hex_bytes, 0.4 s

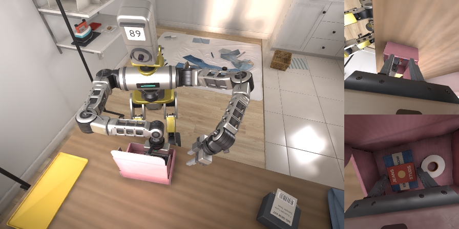R -74 812 384, -4 97 -25, -99 0 16, 80. L 77 714 361, -50 86 8, -15 1 -99, 40. Base. Camera 850, 0 76 65, 100 0 0

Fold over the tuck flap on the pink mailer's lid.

79A9964F382D7F97DE4627FC802803800800800A2B800800800
